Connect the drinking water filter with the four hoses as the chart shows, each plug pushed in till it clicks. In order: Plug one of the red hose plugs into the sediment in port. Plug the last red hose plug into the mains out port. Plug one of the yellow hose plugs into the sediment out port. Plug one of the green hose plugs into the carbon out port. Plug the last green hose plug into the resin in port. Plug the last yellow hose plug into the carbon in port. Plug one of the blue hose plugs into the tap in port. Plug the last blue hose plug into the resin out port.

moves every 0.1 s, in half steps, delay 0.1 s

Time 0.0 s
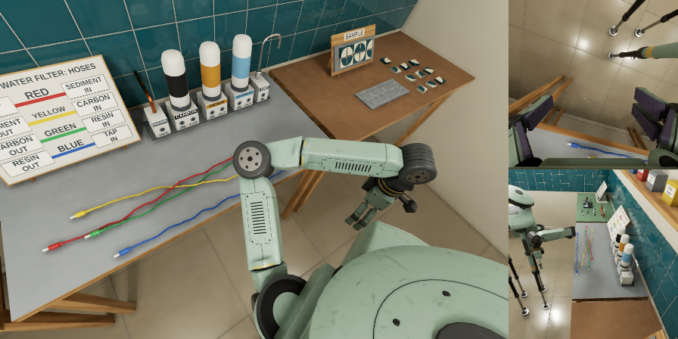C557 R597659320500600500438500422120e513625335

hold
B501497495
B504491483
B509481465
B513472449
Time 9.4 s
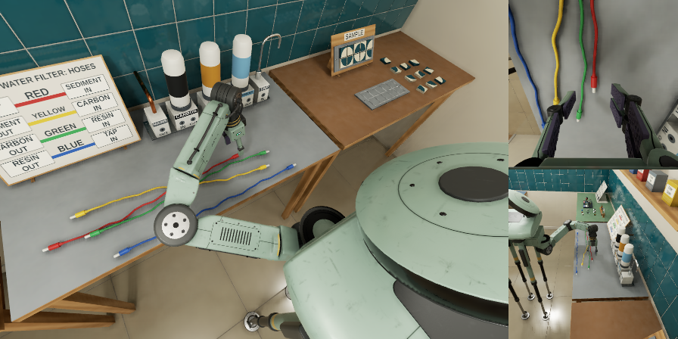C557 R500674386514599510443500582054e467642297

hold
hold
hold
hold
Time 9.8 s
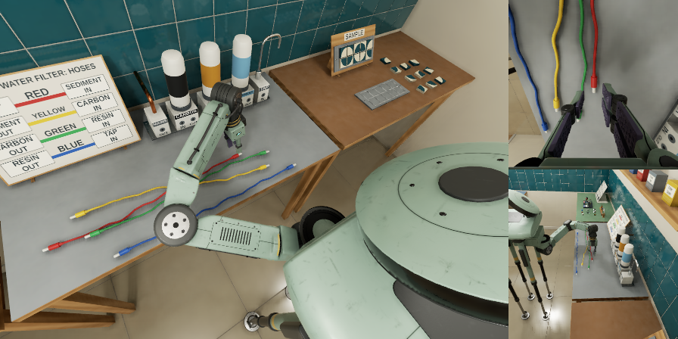C557 R500674386514599510443500582030e467642297

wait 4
R500510500497500506493
R499522501491500511500
R499534501488500517500
R499540501487500518500
R499544501490500515500
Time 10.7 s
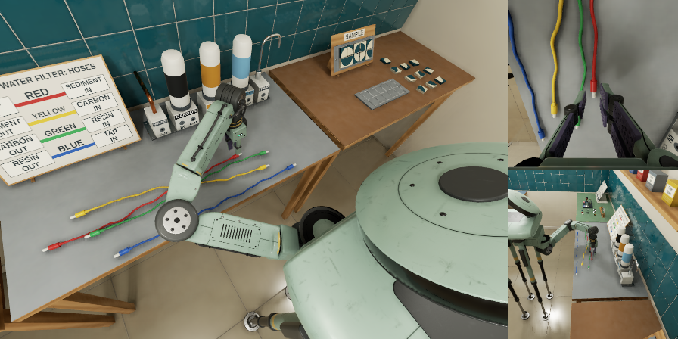C557 R500678386508600505443500582023e468641300

R500542503493500510500e501500516
R500534500e499504501
R500522500
R500512500
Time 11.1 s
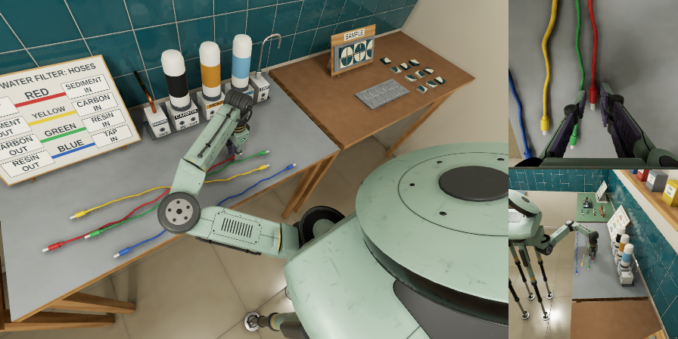C557 R500686386500600500443500582023e468640303

hold
R494500506
R491498511
R488500517
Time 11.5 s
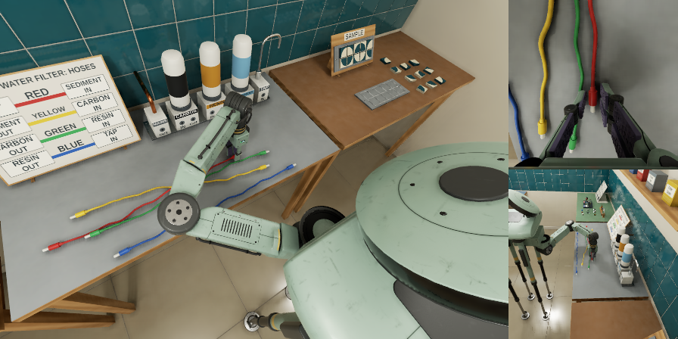C557 R500687386500600500443500582023e468641303

R490500515501500499500
R491500505506500492500
R492500494512500486500
R490500487515500480500
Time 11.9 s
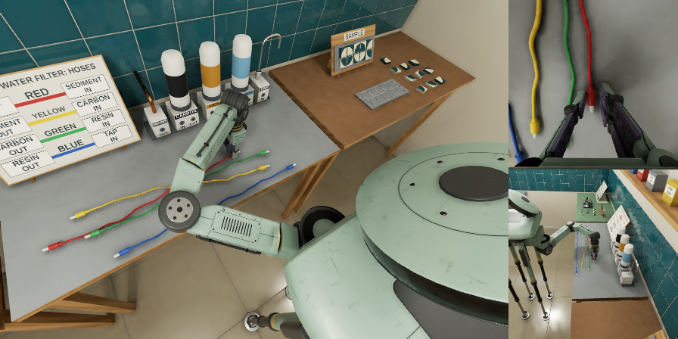C557 R497687389502600501443500582023e468643304

R492502489515500480500
R496506493
R499510499503500494500e499508487
R500508500
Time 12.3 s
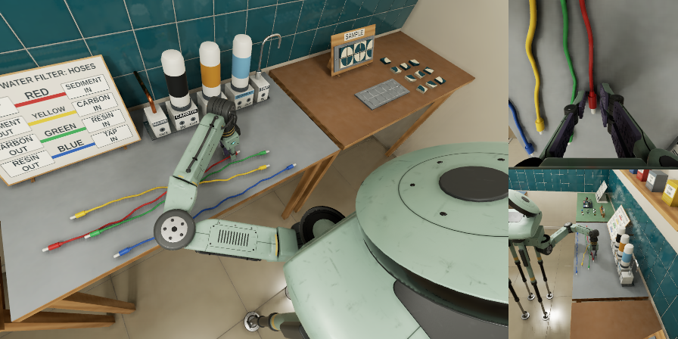C557 R496688387513599509443500582023e466650296

R500504500500500500500
hold
R500504500499500501477
hold
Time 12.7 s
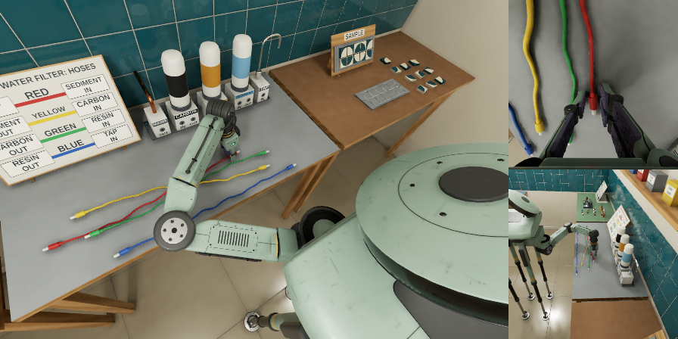C557 R496688387514598510443500582023e466650295

hold
hold
hold
hold
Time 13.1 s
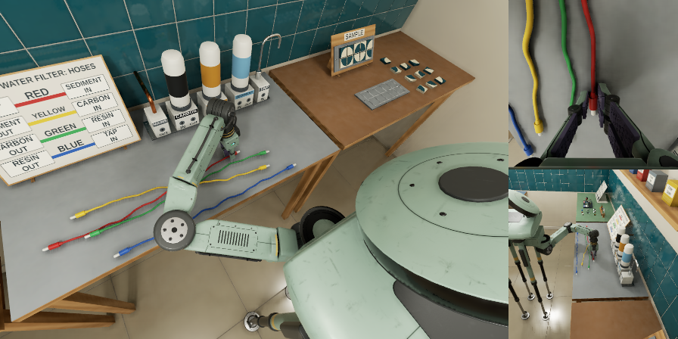C557 R496689387514599510443500582014e466650296

hold
hold
hold
hold
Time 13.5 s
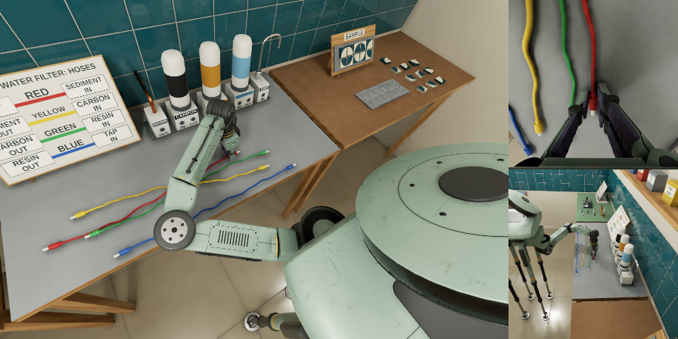C557 R496689387514599510443500582013e466650296

R501484499499498499500
R501464499499494499500
R500448500500484500500
R499444501500474500500
R500438503500466500500e509450497
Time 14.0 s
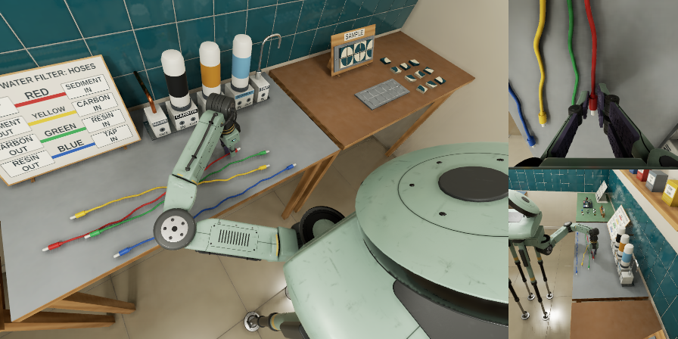C557 R496683387514599510439500579013e467647296

R503432506500460500500
R505432514500460500500
R509436524500460500500
R513448537500460500500
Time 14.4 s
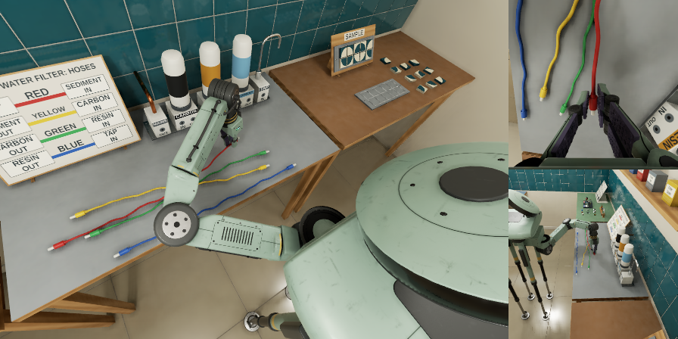C557 R496669388510599514420500560013e469637296

R520458547500460500500e519450540
R524474557500458500500e522454548
R526486564501460501500e523460553
R527498566501460501500e519480560
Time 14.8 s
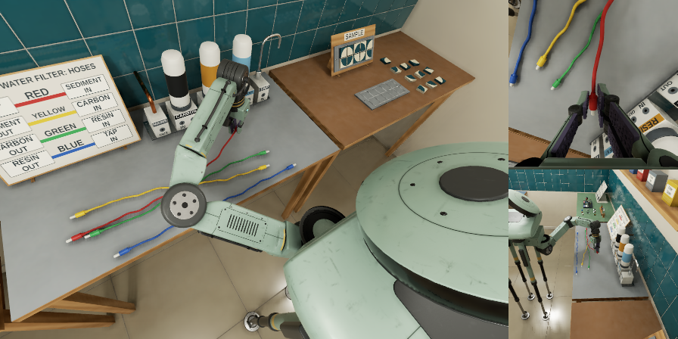C557 R499661396507599515408500539013e472627305

R526502564501460501500e514502567
R527504566503458500500e516504568
R528504567503458500500e524492566
R526504564501460501500e527492563
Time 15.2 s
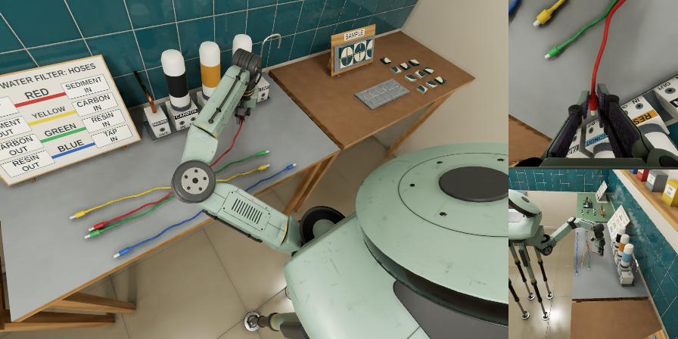C557 R506660411501599517400500507013e476625318

R527506566500460500500e526510570
R524514566500460500500e527514571
R521520565500460500500e531506564
R516528560501460501500
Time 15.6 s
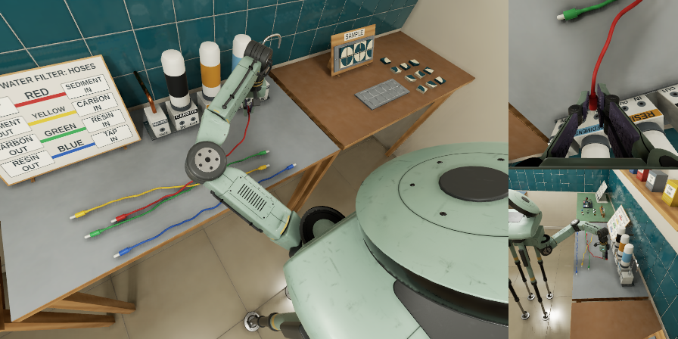C557 R511661422497599516402500482013e482625333

R507536554503460500500
R498548541503464500500
R490556532501468501500
R485554525501482501500
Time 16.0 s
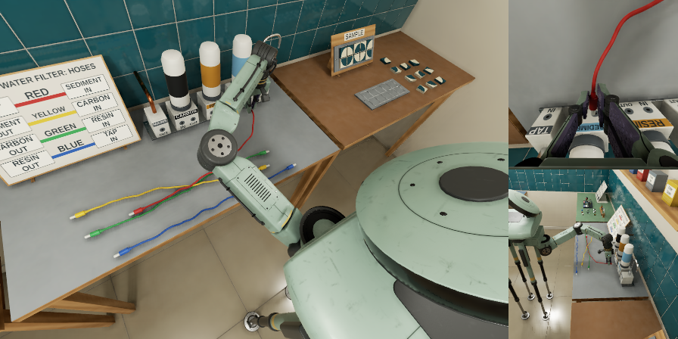C557 R513668434492599515411500455013e488627343

R485546525e503518514
R484530521
R488516517500500500500
hold
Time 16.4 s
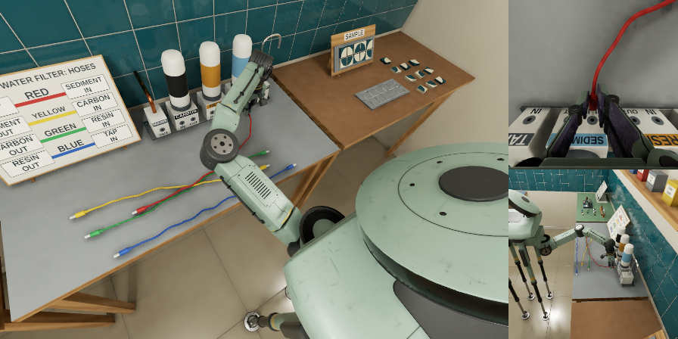C557 R510679440490598514416500446013e489631346

hold
hold
hold
R499500501
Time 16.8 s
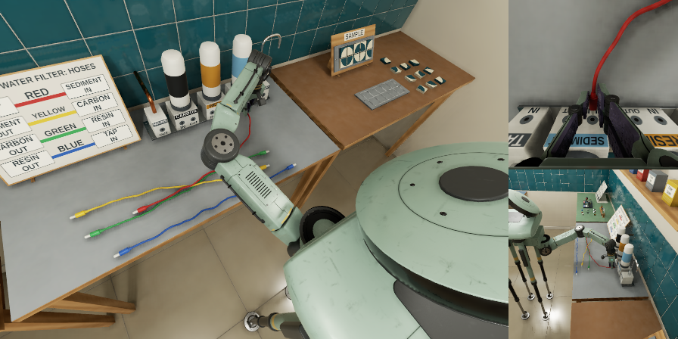C557 R510679441490598514416500446013e489632347

hold
R500500500
hold
hold
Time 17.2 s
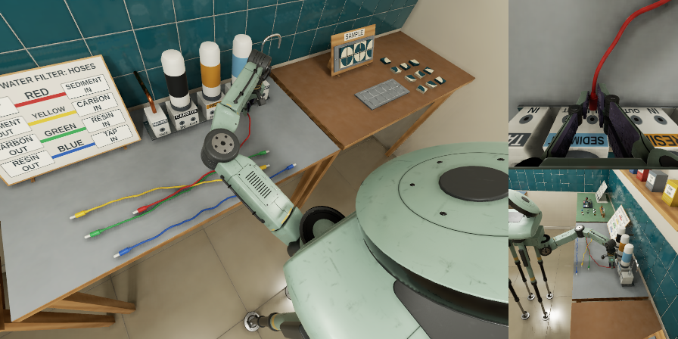C557 R509679441490598514416500446013e489632347

hold
hold
R499500499
hold
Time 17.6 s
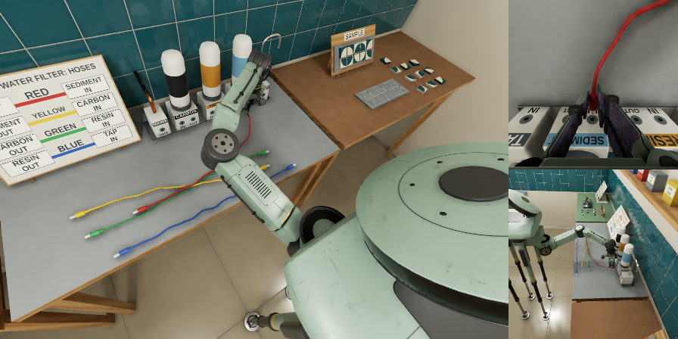C557 R509679441490598514416500446013e489632347

hold
hold
hold
hold
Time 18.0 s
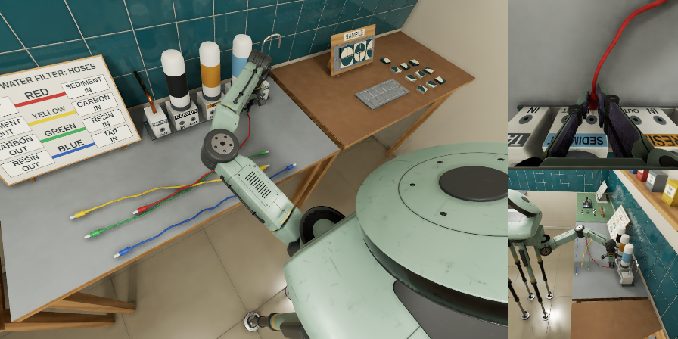C557 R509679441490598514416500446013e489632347

R499500504
R498500510501498499500
R497500511
R494498511
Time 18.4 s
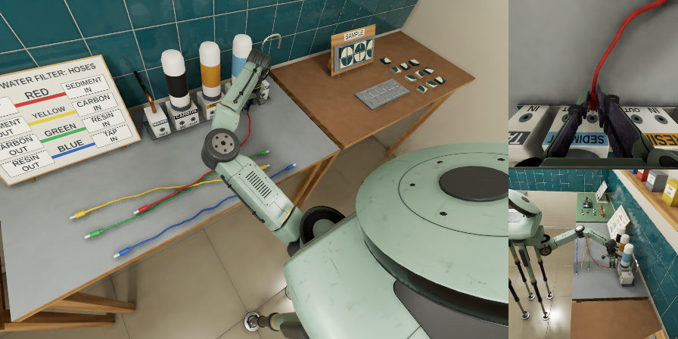C557 R509679442491598515417500445013e489632347

R493498510
R494500511
R494502511
R493500510
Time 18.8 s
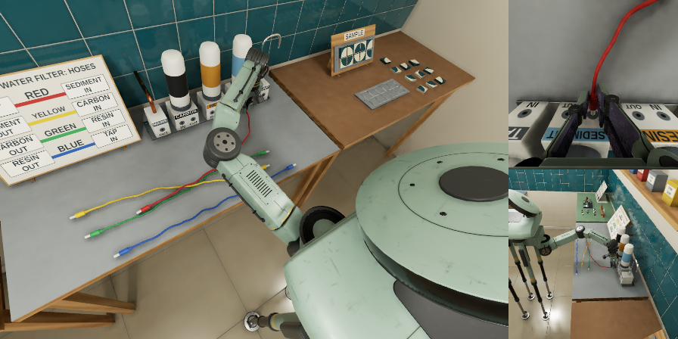C557 R508679444491598515417501445013e490633349

R493500510
R491500511
R490500513
R491500514
